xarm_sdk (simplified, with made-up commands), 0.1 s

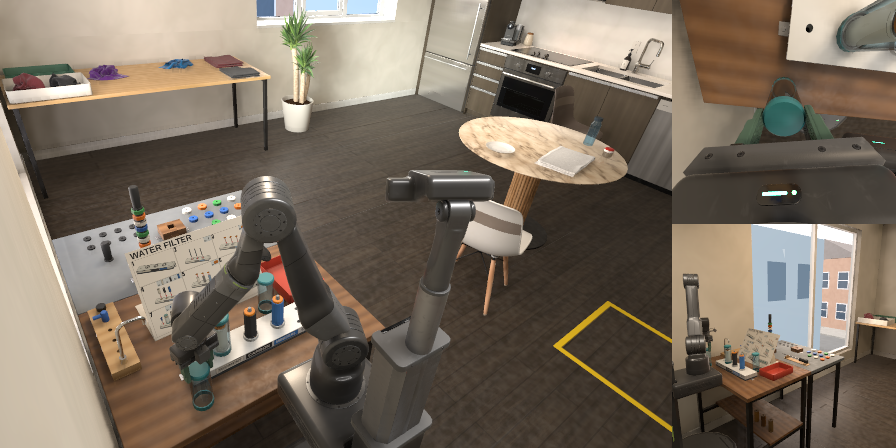R 254 315 155, 1 0 -100, 25 -97 1, 57. Base. Camera -510 480 1141, 66 -50 -56, -55 -83 8
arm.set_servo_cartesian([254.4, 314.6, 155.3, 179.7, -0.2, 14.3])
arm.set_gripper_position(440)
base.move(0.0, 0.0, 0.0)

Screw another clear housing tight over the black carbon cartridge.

arm.set_servo_cartesian([257.6, 297.8, 198.8, 179.6, -0.2, 19.3])
arm.set_gripper_position(344)
